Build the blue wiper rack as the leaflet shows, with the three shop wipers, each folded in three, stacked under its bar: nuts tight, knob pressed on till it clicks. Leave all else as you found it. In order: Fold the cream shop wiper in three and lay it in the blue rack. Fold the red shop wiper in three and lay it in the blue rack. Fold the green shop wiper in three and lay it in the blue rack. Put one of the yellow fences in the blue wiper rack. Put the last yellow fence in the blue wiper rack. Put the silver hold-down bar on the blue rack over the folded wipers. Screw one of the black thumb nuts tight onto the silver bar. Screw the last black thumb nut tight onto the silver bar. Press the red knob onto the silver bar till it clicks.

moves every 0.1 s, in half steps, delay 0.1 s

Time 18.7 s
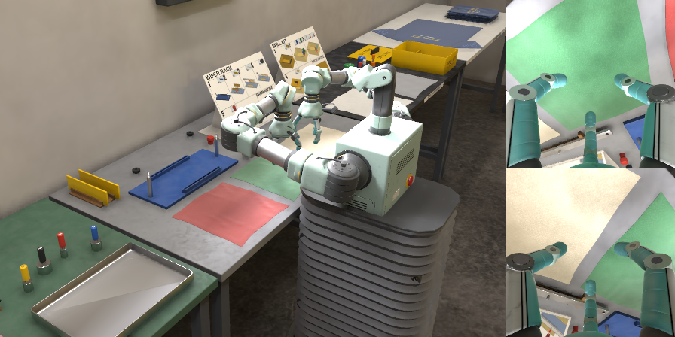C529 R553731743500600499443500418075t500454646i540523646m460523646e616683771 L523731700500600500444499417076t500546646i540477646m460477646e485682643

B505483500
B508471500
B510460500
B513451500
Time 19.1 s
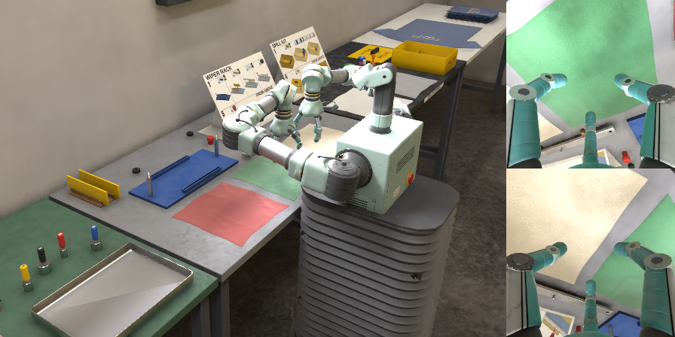C529 R555730748500600500443500418075t500454646i540523646m460523646e618683777 L525731705500600500444500417076t500546646i540477646m460477646e487682649

B515445501
B516441501
L500498497 B516440500
B515443500
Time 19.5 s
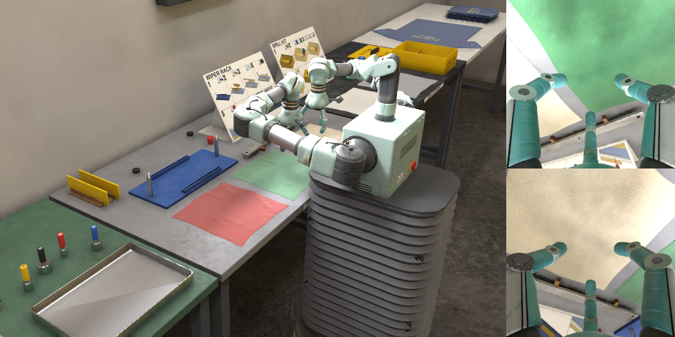C529 R563731772500600499443500418075t500454646i540523646m460523646e626683799 L533731729500600500444499417076t500546646i540477646m460477646e495682671

B514447500
B512453500
B510463500
B507474500
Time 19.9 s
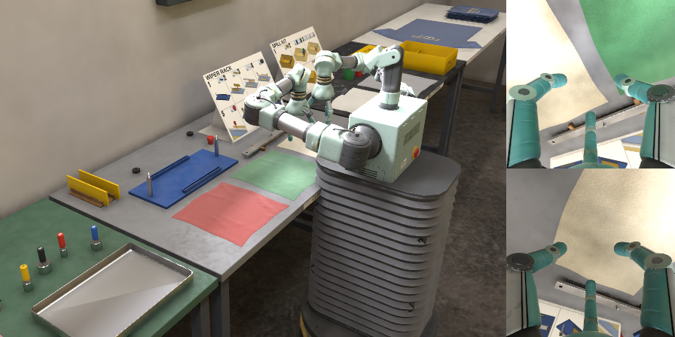C529 R570731792500600499443499418075t500454646i540523646m460523646e634683822 L541731749500600499444499417076t500546646i540477646m460477646e503682693

B504486500
hold
hold
hold
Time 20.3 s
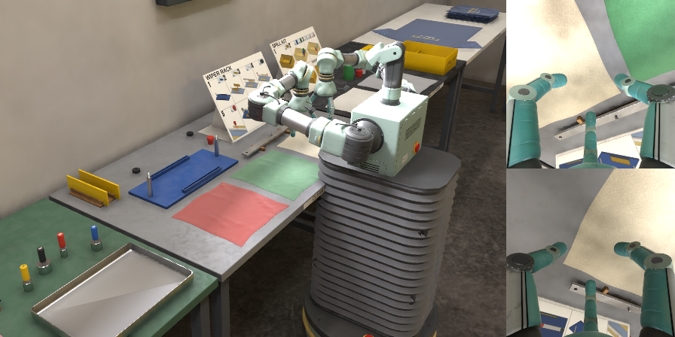C529 R573731801500600499443499418075t500454646i540523646m460523646e636683829 L544731758500600499444499417076t500546646i540477646m460477646e505682700

hold
hold
hold
hold
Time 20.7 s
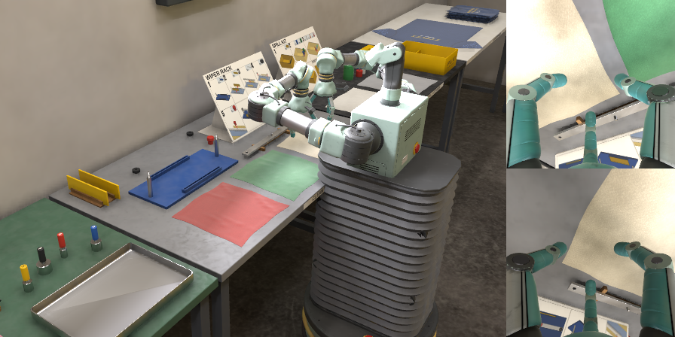C529 R573731801500600499443499418075t500454646i540523646m460523646e637683829 L544731758500600499444499417076t500546646i540477646m460477646e506682700

hold
hold
hold
hold
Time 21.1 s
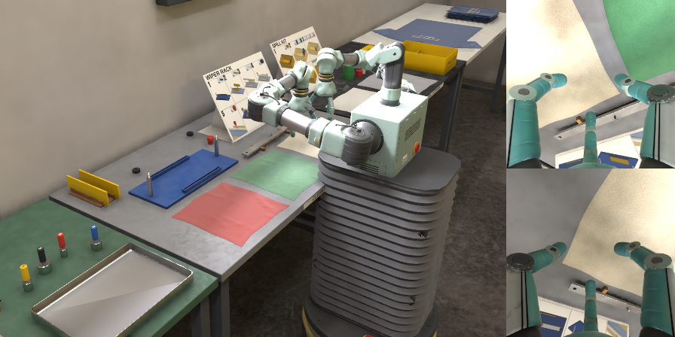C529 R573731801500600499443500418075t500454646i540523646m460523646e636683829 L544731758500600500444499417076t500546646i540477646m460477646e505682700

R503522498 L502522496
R508544497 L504544495
R508558497 L505558494500502500500
R508556497 L505554496
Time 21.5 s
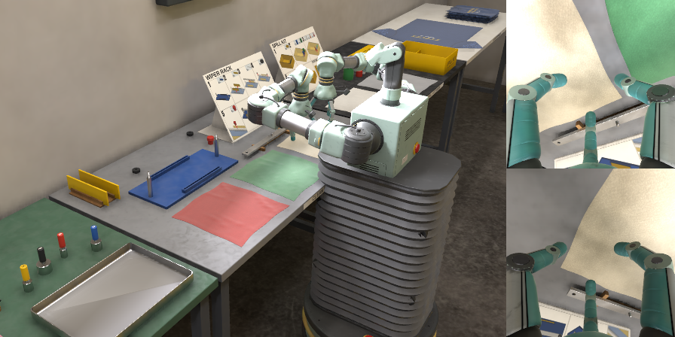C529 R574736801500600499443500418075t500454646i540523646m460523646e637686829 L544736758500600499444499417076t500546646i540477646m460477646e505685700

R505548496 L505548496
R505540496 L502540496502500499500
R502532496 L502532496
R500528497 L500528497
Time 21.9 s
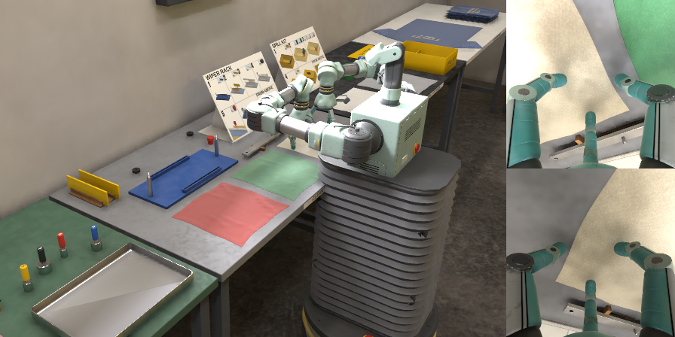C529 R575745801500600499443500418075t500454646i540523646m460523646e638691829 L545745758500600500443500418076t500546646i540477646m460477646e505692701

L500518497
R502506499
hold
hold
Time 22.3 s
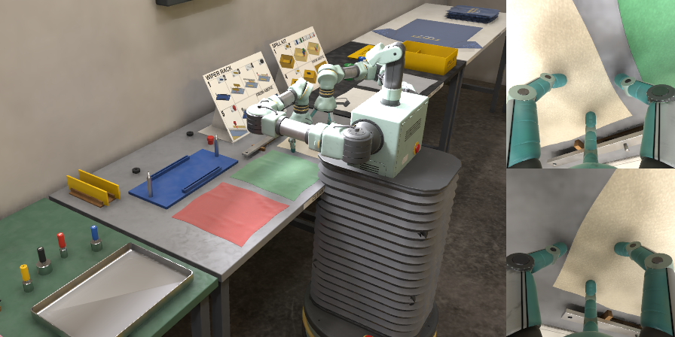C529 R575748800500600499443499418076t500454646i540523646m460523646e639693830 L545748757500600501443501418076t500546646i540477646m460477646e504694700

R500504497502500499500t500504500i497498500m503498500 Lt500496500i497502501m504502501
Rt500512500i490494500m510494500 L502504499t500488500i490506500m510506500
R499504496t500512500 Lt500488500
R499504496t500512500i497499501m507497501 L503504500t500488500i493504500m507504500
R498504497t500512500i501501500m498502500 Lt500488500i501499500m498498500
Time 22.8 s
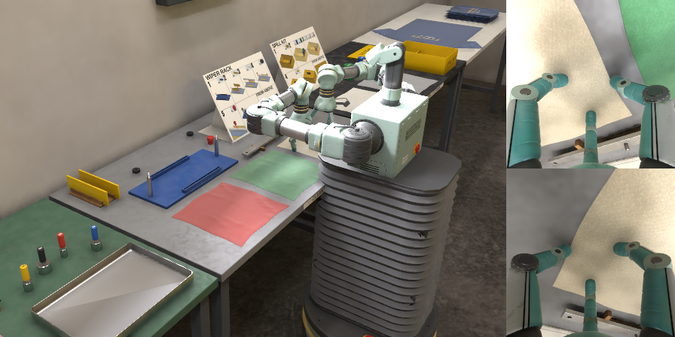C529 R575748800500600499443499418066t500463647i539522646m463521646e638693829 L545748758500600501443501418066t500537647i538479647m463479647e504694700

Rt500512500 Lt500488500m497497500
R499504496t500512500 L500504500t500488500
R498504494t500512500 L503504500t500488500i501498500
Ri499500500m500500501 Lt500496498i493502499m506502499
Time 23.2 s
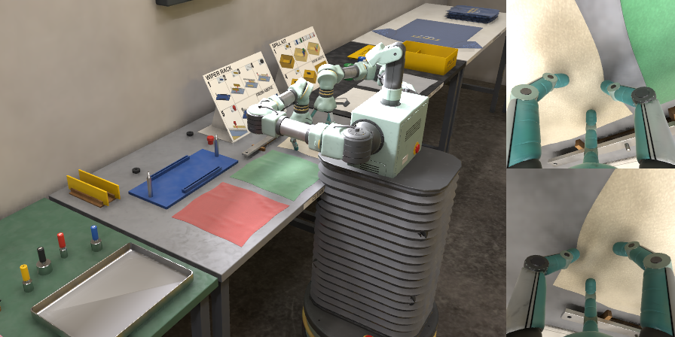C529 R574748800500600500443500418059t500474647i539522646m463522646e638693829 L545748758500600500443501418056t500524647i538479646m464480646e504694701

R497506492t500511495i487493498m514492498 L504504502t500488494i480510495m519510495
R497506492t500520490i474485493m527484492 L502504503t500480489i469516489m531517489
R496506491t500525486i467481487m534480486 L501502502t500480489i469517487m530517487
Ri473485488m529484487 L503498500t500485492i478512490m521512490
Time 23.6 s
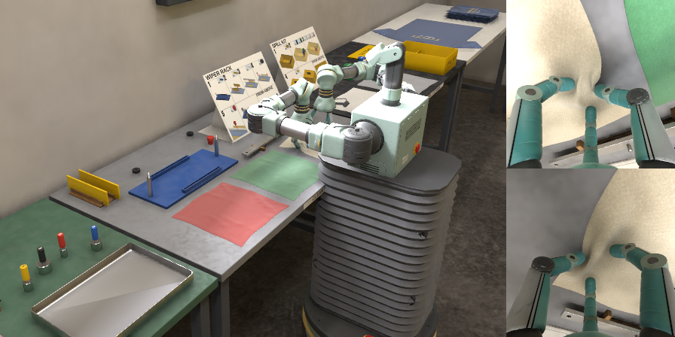C529 R574748800500600501443500418040t500485644i530517645m469517645e637693829 L545748759500600500443500418026t500511642i524487643m478488642e505695701

R500496493t500512495i483491492m517491492 Lt500490497i489507496m511507496
Rt500510497i489494495m511493495 L504496499m510507496
R498496494i489493495m512493495 Lt500488495i488507495m512507494
Rt500512495i486491493m514491493 L503498500t500484492i485509492m515510491
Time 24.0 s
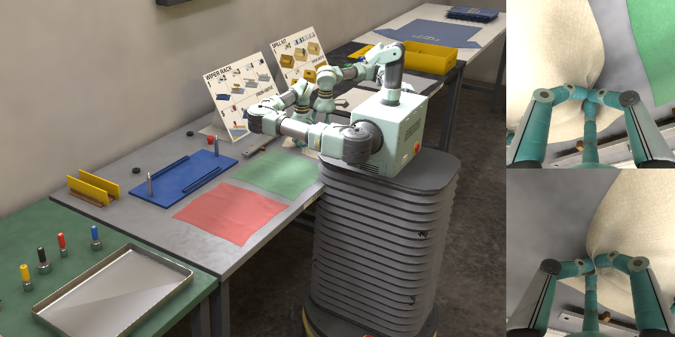C529 R574748799500600500443500418004t500498639i512508640m488508640e636693829 L546748759500600500443500418003t500503641i511493640m490493640e505695702

R499498496t500515493i484490491m517489491 Lt500483492i484510492m516510491
R499498496t500516492i483489490m517489490 L503500500t500485493i487509493m513510493
R499498496t500516492i484489490m517489490 L503502500t500486493i490507494m510508494
R498498494t500513493i486490492m515489491 L503502500t500489495i493506497m506507497
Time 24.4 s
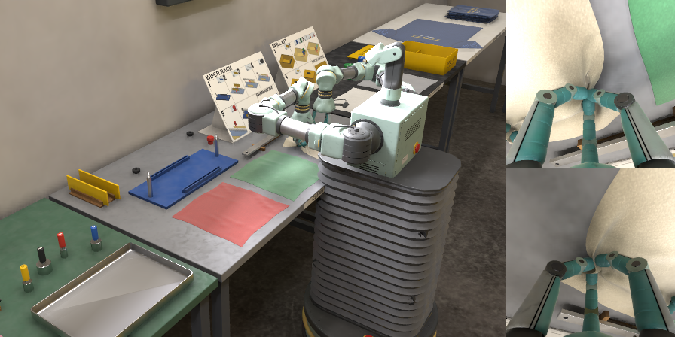C529 R573748799500600500443500418004t500500642i512509642m489509642e636693829 L546748759500600500443500418000t500501644i509493642m493492641e506694702

Rt500511494i487490493m513489492 Lt500492497i497503499m502505499
Rt500510495i489491494m511490493 L503502500t500495498i500502500m499504500
R499500496t500508496i491492495m509491495 L503504500t500496499i502501501m498503501
Rt500507497i493494496m507492496 L503504500t500498499i503500501m496501502
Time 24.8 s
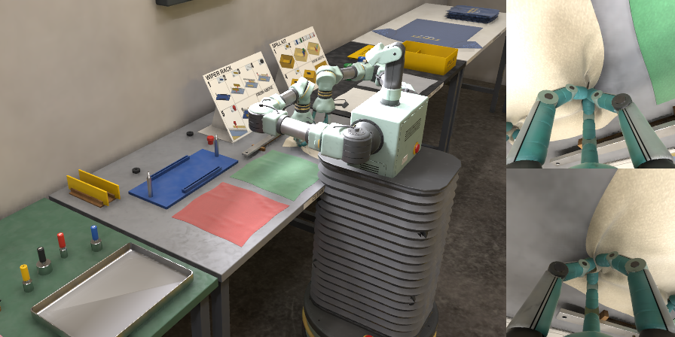C529 R573748798500600500443500418005t500500643i512510644m488510644e635693829 L546748760500600500443500418000t500500645i509492643m492493642e506694703

R498500494t500505498i496495497m505494497 L503502500t500499500i504499502m496500502
R498500494t500503499i498496499m503495499 Li504499502m496499502
R498500494t500505498i497495498m504494498 L504504502t500497499i501500501m499501501
Rt500512493i488491492m513490492 Lt500490494i491506495m509506495
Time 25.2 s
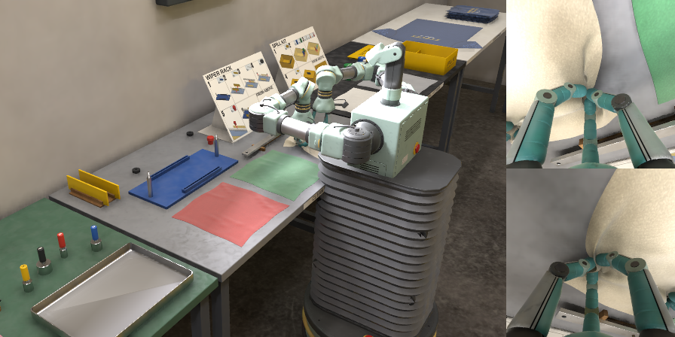C529 R573748798500600500443500418005t500500644i513509644m488510644e635693829 L547748760500600500443500418004t500501646i513492644m489493644e506694703

R498502494t500520487i478486485m522485484 L504504502t500482489i481511488m519511488
R498502494i478486484m522485483 Lt500480486i478513484m522513484
R498500494m522484483 L504500502
R498494494 L503494500t500481487
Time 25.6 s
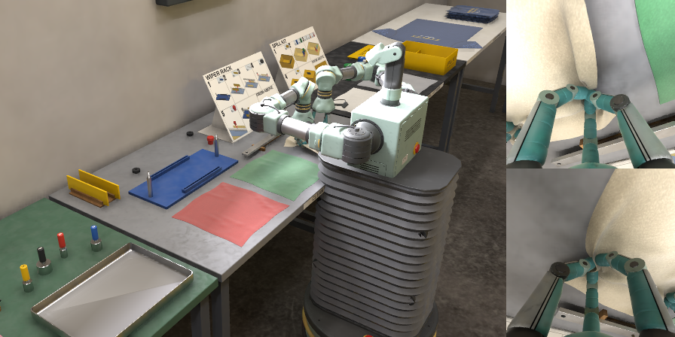C529 R572748797500600500443500418004t500500644i512509644m488510644e635693829 L547748761500600500443500418000t500498644i508493643m491494643e507694704

R499484496t500519487 L502484499
R502470499 L499470496
R504456502 L499456491i481512486m521512485
R505444504 L497446490
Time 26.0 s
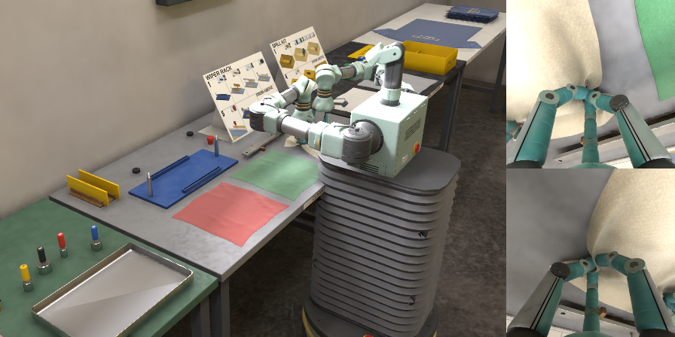C529 R572746797500600500443500418005t500501644i512509644m489510644e634692829 L547746761500600500443500418000t500498644i509494642m491494643e507693704

R506442505 L496444488t500481486
R505458504 L496460491
L498480494t500502502i503500504m498499503
Lt500506502
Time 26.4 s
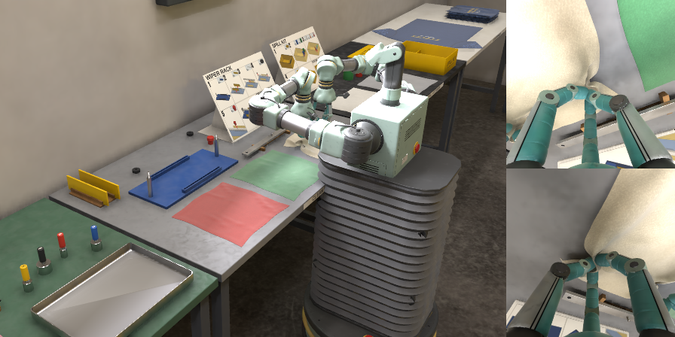C529 R573737798500600500443500418005t500501644i512509644m489510644e635687829 L546737760500600500443500418000t500498644i509494642m491494643e506686702

Lt500506502m499500503
Li498501501m503501501
Li496502500m504502500
Li496502500m505502500
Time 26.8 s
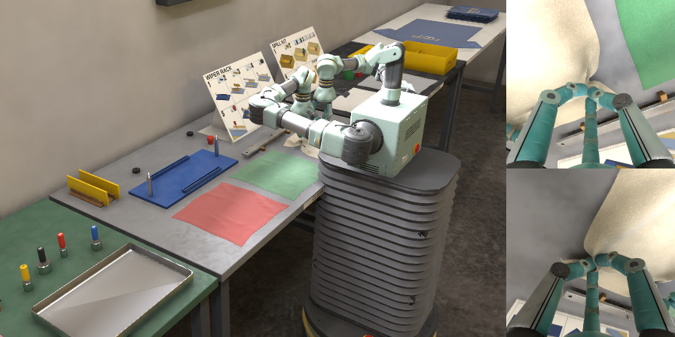C529 R573737799500600500443500418005t500501644i512509644m489510644e636687829 L546737760500600500443500418004t500504647i512494647m488494647e506686702

Li495502500m505503500
Li495502500m506503500
Li494503499m506503499
Lt500493496i491505495m510505494
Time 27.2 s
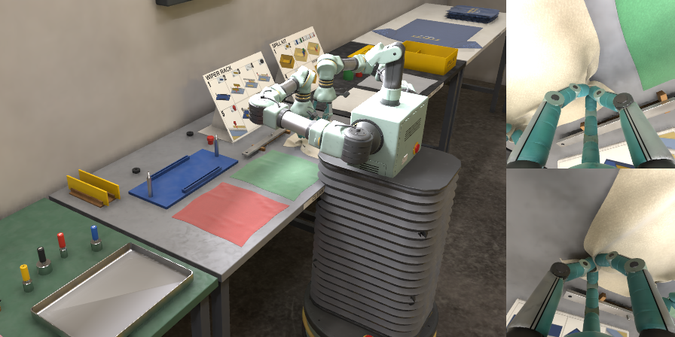C529 R573737799500600500443500418005t500501644i512509644m489510644e636687829 L546736760500600500443500418001t500505647i509495648m491496648e506686702

Lt500486492i482510488m519510487
Lt500479486i475514480m526514479
Lt500476483i471516475m530517474
L502498499t500481487i476514480m525515479
L502500499t500501496i495504492m506505492
L503502500t500523500i517491499m483491499
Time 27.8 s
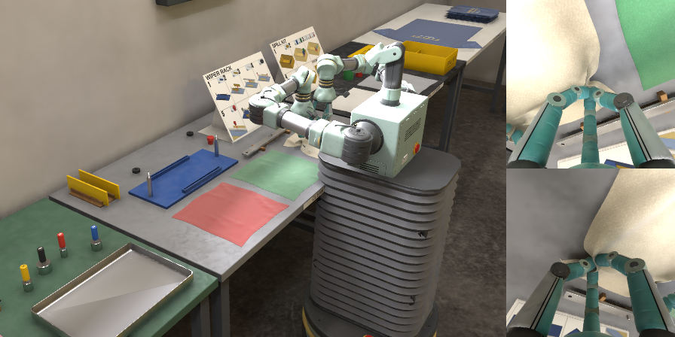C529 R573737799500600500443500418005t500501644i512509644m489510644e636687829 L546737760500600500443500418000t500504646i506496646m494496647e506686702

L504502499t500528502i521488501m478488500
L504502499t500522502i523486503m477486502
L504502499t500515501m484491502
L503502500
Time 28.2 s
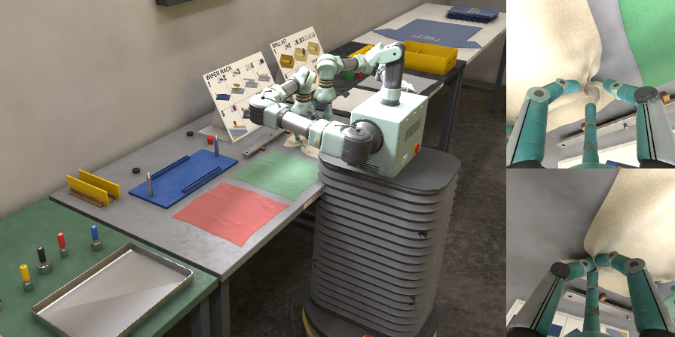C529 R573737799500600500443500418005t500501644i512509644m489510644e636687829 L547737760500600500443500418044t500530647i526485646m474485646e507687703

L503502500t500505500
L502504499
L502504499
L502504499
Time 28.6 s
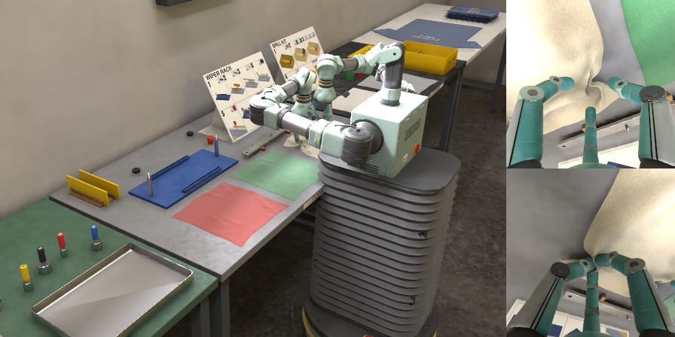C529 R573737799500600500443500418005t500501644i512509644m489510644e636687829 L547738761500600500443500418055t500536647i531482647m469482647e507687703

L504502499
L504502499
L504502499
L503502500
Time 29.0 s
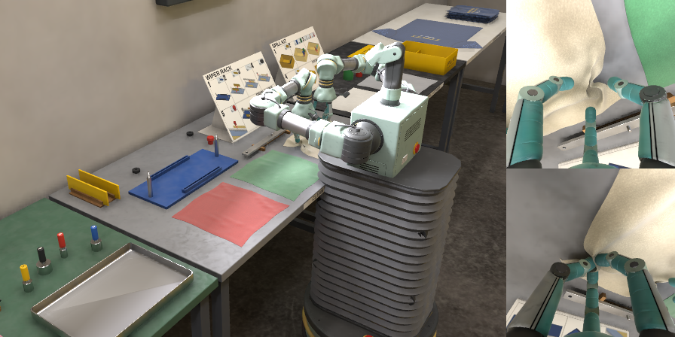C529 R573737799500600500443500418005t500501644i512509644m489510644e636687829 L548739761500600500443500418056t500536647i531482647m469482647e507688704

L503504500
L503504500
L502506499
L502508499
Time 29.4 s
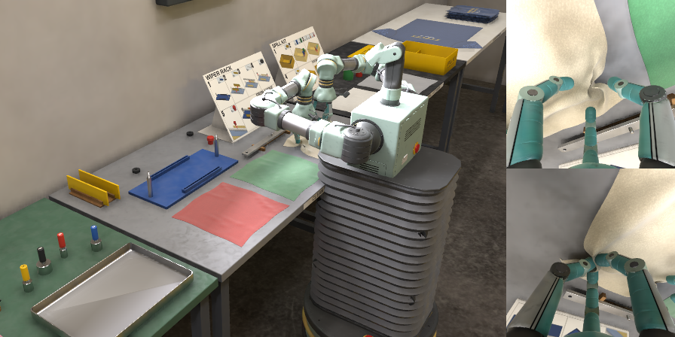C529 R573737799500600500443500418005t500501644i512509644m489510644e636687829 L548740761500600500443500418056t500536647i531482647m469482647e508689705

L502512499
L502516499
L502520499
L500524497
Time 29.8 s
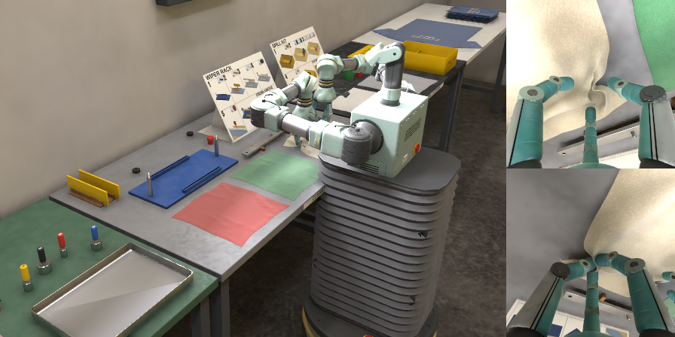C529 R573737799500600500443500418005t500501644i512509644m489510644e636687829 L548743762500600500443500418056t500536647i531482647m469482647e508690705

L502528496
L500524497
L500512497
hold
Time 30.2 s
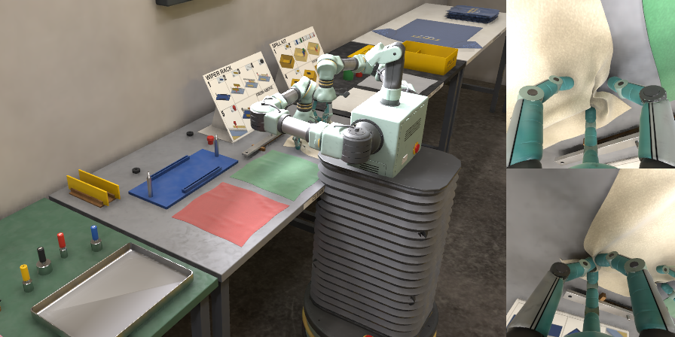C529 R573737799500600500443500418005t500501644i512509644m489510644e635687829 L548748762500600500443500418055t500536647i531483647m469483646e507694705

hold
Lt500495500i496502500m504502500
Lt500487500i490506500m510506500
Lt500487500m510506500
L500504497t500487500i499499500m502501500
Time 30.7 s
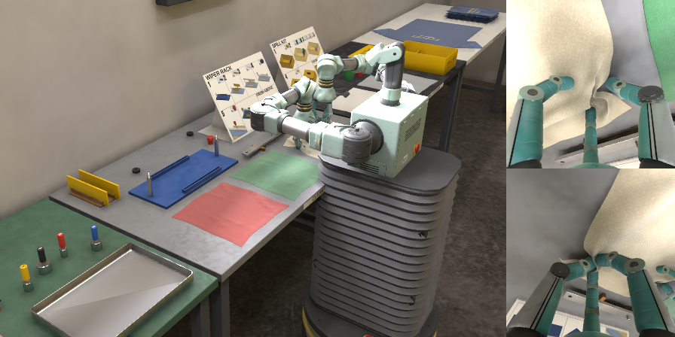C529 R573737799500600500443500418005t500501644i512509644m489510644e635687829 L548748762500600501443501418051t500531647i531483647m470483647e507694705

Lt500487499m499499499
Lt500491496i487506495m515508495
Lt500486492i475514489m526515489
R500496497 Lt500482488i468519482m534520482
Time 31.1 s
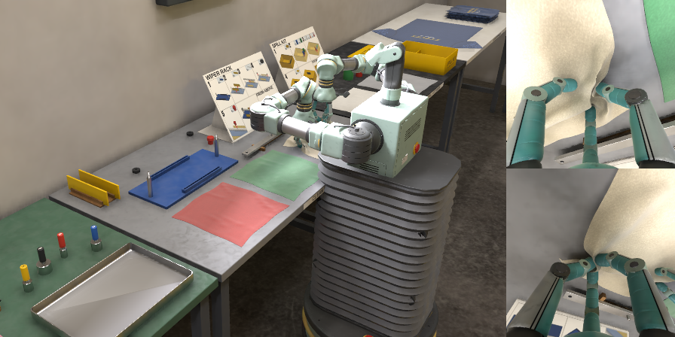C529 R573737799500600500443500418005t500501644i512509644m489510644e635687829 L548748762500600501443501418035t500515646i526485646m472484646e507694705

Lt500485491i477514486m525515485
Lt500488494i484510490m515509491
hold
L502498499t500487494i483510490m515509491
Lt500486493m516510490
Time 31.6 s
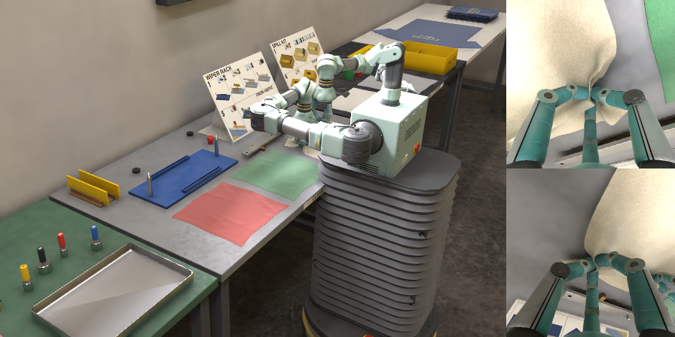C529 R573736798500600500443500418005t500501644i512509644m489510644e635687829 L548748762500600500443500418004t500509642i509494641m491494641e508694705

L503498500t500486492i482511488
Lt500485491i481511487m517511488
hold
L502500499
hold
L503500500
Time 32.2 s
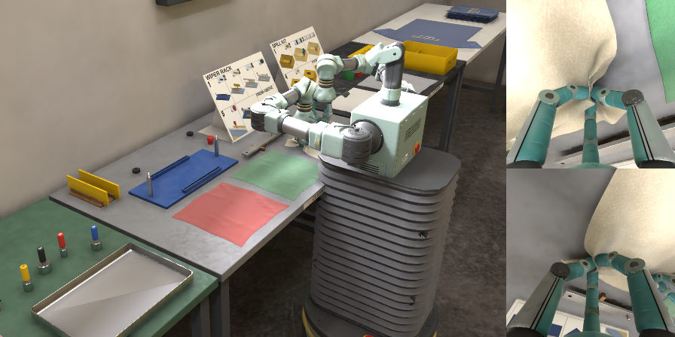C529 R573736798500600500443500418005t500501644i512509644m489510644e635687829 L549748762500600500443500418003t500509643i509495642m492495641e508694705

hold
Lt500484491
L503500500
hold
L503500500m518511488
L503500500
hold
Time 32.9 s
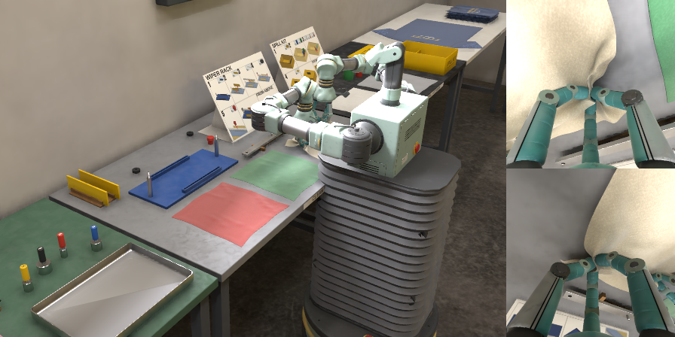C529 R573736798500600500443500418005t500501644i512509644m489510644e635687829 L549748763500600500443500418003t500509643i509494642m492495642e508694706

L503500500i480512486m518511487
L503500500t500483490
L504500502
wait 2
L504492499
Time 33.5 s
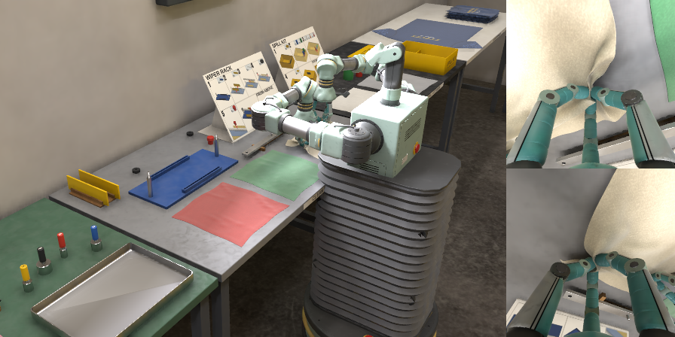C529 R573736798500600500443500418005t500501644i512509644m489510644e635687829 L549748763500600500443500418003t500509643i509495643m492495642e509694706

L503484498
L500468497
L497456492
L493446490i480512485m519511486
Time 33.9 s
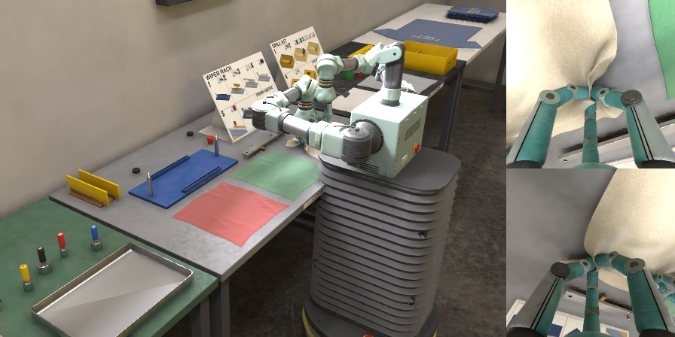C529 R573737799500600500443500418005t500501644i512509644m489510644e635687829 L550746763500600500443500418003t500508643i509494643m492495642e509692706

L495444489
L497458492
hold
L499494496
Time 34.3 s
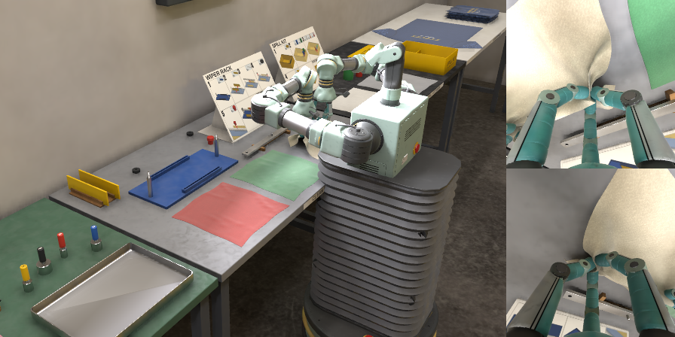C529 R573736798500600500443500418005t500501644i512509644m489510644e635687829 L549737762500600500443500418003t500508643i509494643m492495642e508686705

hold
hold
hold
hold
R485462483502500503500 L484462482502500503500
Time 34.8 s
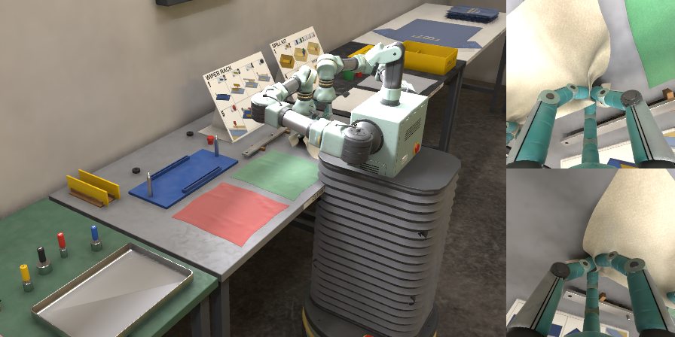C529 R573736798500600500443500418005t500501644i512509644m489510644e635687829 L548736762500600500443500418003t500508643i509494643m492495642e508685705

R470426470505500506500 L468426466505500506500
R458398456506500508500 L457398455506500508500
R456396453506500508500 L456398450505500506500t500483490
R453402452506500508500 L454402450506500508500
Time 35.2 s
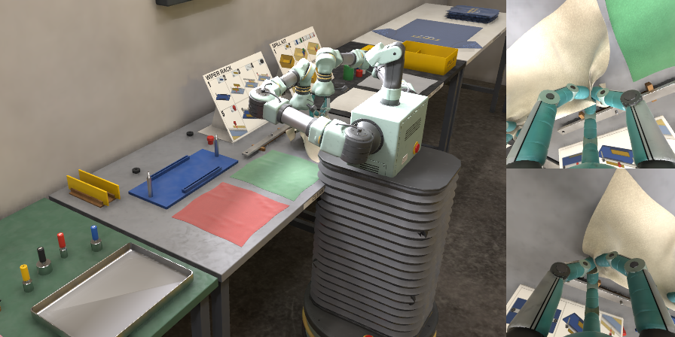C529 R569726795497600502443500418005t500501644i512509644m489510644e630681828 L544726758497600502443500418003t500508643i509494643m492495642e506678699

R451410449506500508500 L450410448504500509500
R444418444507500510500 L442418441505500511500i479513485m519512486
R437428437508500511500 L435428431505498511500
R428438429509498513500 L426438422509498513500
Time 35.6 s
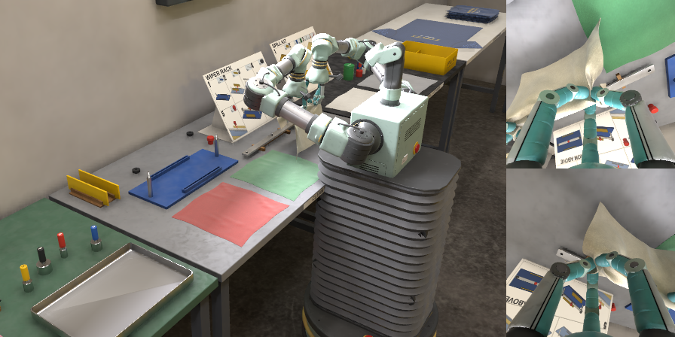C529 R559710786492600506443500418005t500501644i512509644m489510644e618670823 L534709749492600506443500418003t500508644i509494643m492494642e503665687

R424446422509500513500 L421446419509498513500t500483489
R420452420509500516500 L416452415509500516500
R418456418509500516500t500519487 L415456414509500516500
R417460420509498516500 L414458412509500516500
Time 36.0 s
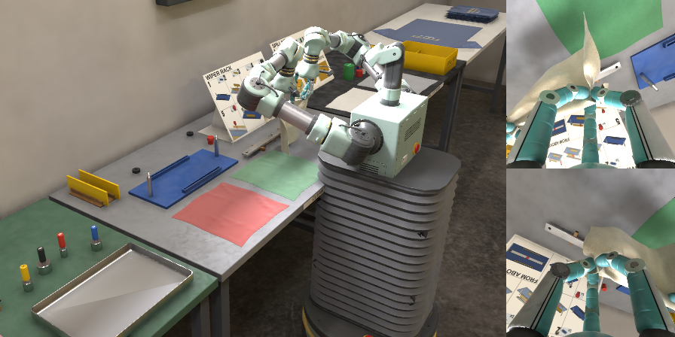C529 R545699773484598511443500418005t500501644i512510644m489510644e602661813 L520699735484598511444500417003t500508644i509494643m492494642e498658667

R422462423511498515500 L420460417508498514500
R448474449 L446472443505498511500
R478486476 L474486472
R497496500500502503500
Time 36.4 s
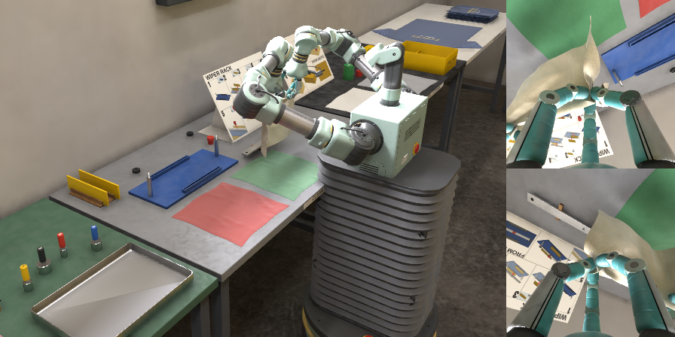C529 R531693759476596517444500417005t500501644i512510644m489511644e589654801 L505693720475595517444500417003t500508644i509494643m492494642e497656648

hold
hold
R505500504 L503498500500500500500
hold
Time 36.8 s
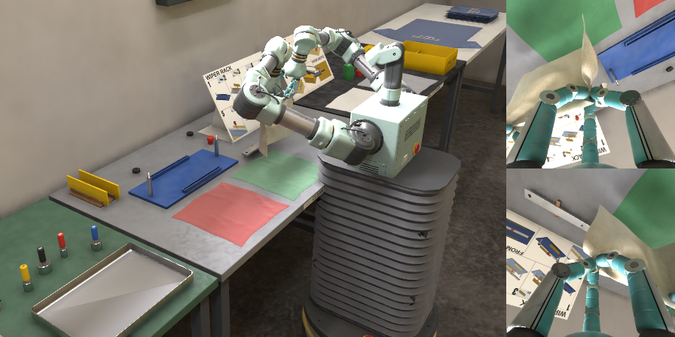C529 R530692759475595517444499417005t500501644i512510644m489511644e588654800 L504692720474595517444499417003t500508644i509494643m492494642e497656646

B500506500
B500515500
Rm522483483 B500526500
B499537500
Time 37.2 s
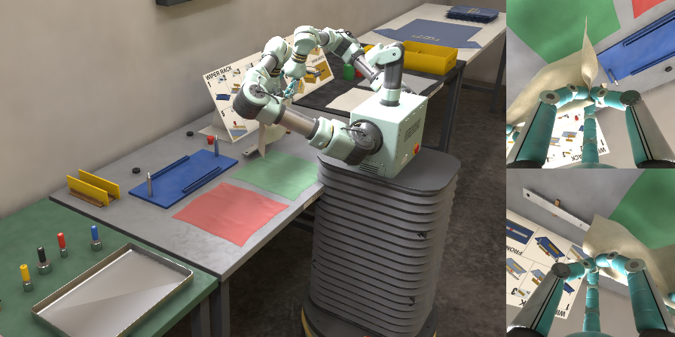C529 R529692757474595516444499417005t500501644i512510644m489511644e587654798 L503692719474595516444499417003t500508644i509494643m492494642e496656644

B499546500
B499554499
B499559499
B499563500
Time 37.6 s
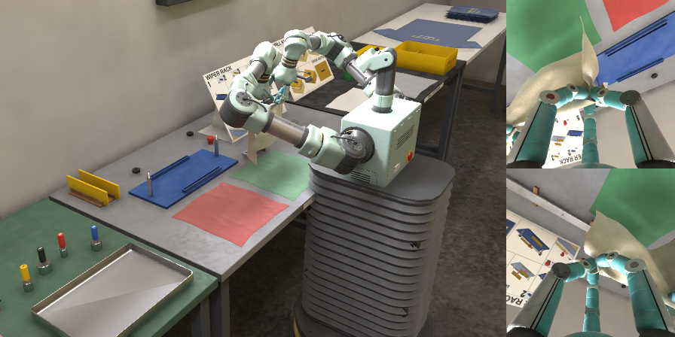C529 R518692741474595517444499417005t500501644i512510644m489511644e576654782 L492692702474595517444499417003t500508644i509494643m492494642e485656628

B499565500
B499565500
B499563500
B499560500
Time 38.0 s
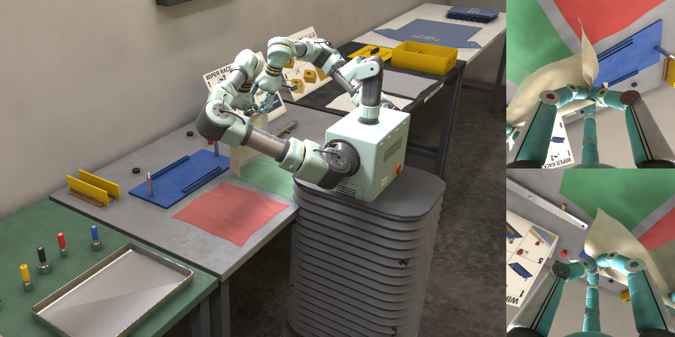C529 R503692718475595517444499417005t500501644i512510644m489511644e562654760 L477692679474595517444500417003t500508644i509494643m492494642e470656606

B499554500
B499546500
B499537500
B500527499
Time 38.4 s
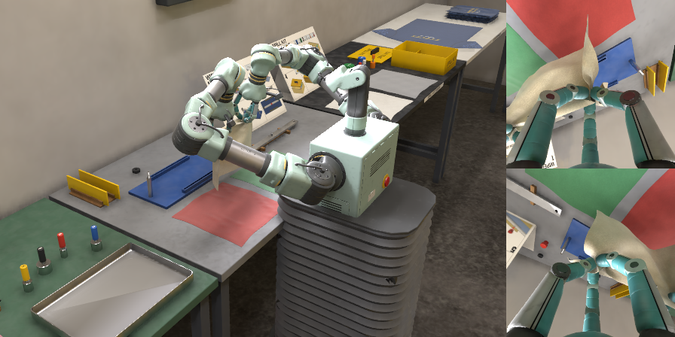C529 R490692698475595517444500417005t500501644i512510644m489511644e549654740 L463692659475595517444500417003t500508644i509494643m492494642e457656587

B500516500
hold
hold
L507496503
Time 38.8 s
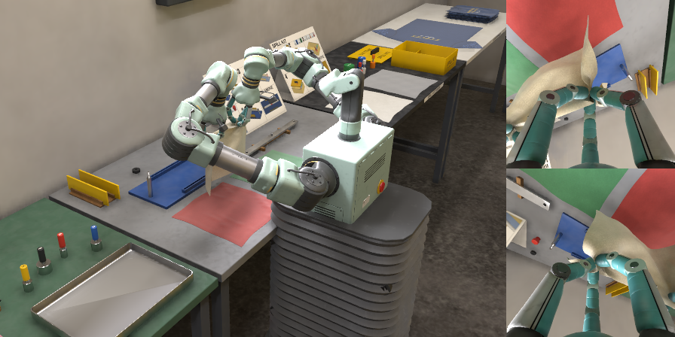C529 R485692691475595517444500417005t500501644i512510644m489511644e545654734 L459692653475595517444500417003t500508644i509494643m492494642e453656580

hold
hold
hold
hold
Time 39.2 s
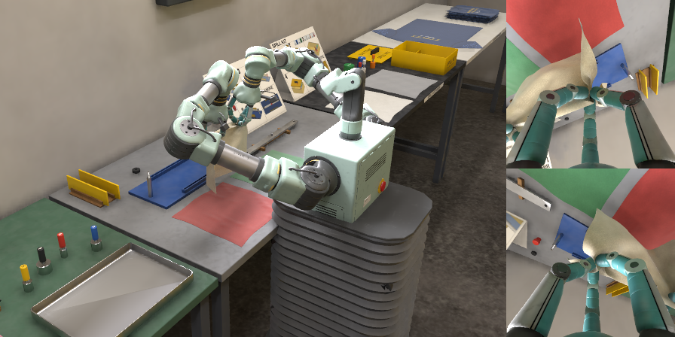C529 R486692692475595517444499417006t500502644i512510644m489511644e544654734 L460692653474595517444500417003t500508644i509494643m492494642e453656580

hold
R504498502
R503498500
R487500512 L485498511
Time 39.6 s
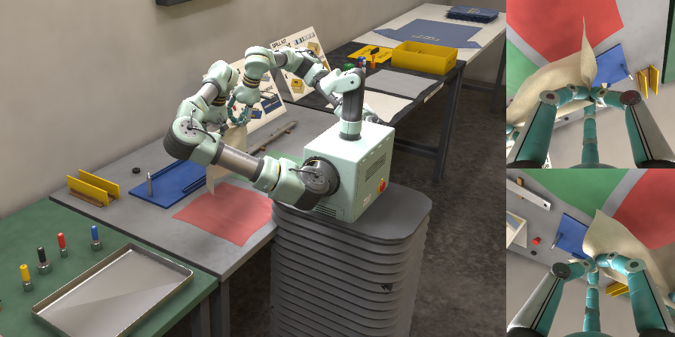C529 R486692692475595517444499417005t500502644i512510644m489511644e544654734 L460692653474595517444500417003t500508644i509494643m492494642e453656580

R461502531 L458500528
R438504547 L437502546
R430506556 L427504553
R428506557 L426504554
